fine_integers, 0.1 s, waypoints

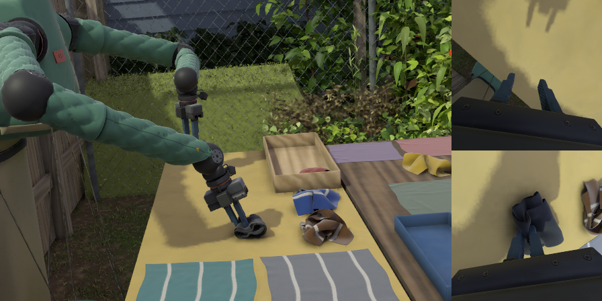R 746 -505 27, 38 -3 -93, 92 -9 38, 11. L 562 60 144, 0 0 -100, 63 -77 0, 45. Base. Camera 821 -2072 679, -6 96 -27, 100 4 -8
74627,-50518,2683,20946,19082,3813,1091,56188,6006,14378,-29554,-10584,13,4530,0,0,0

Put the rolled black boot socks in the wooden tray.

74533,-50550,2308,21000,19197,3660,21,56241,5976,14423,-29577,-10519,0,4530,-1,0,0
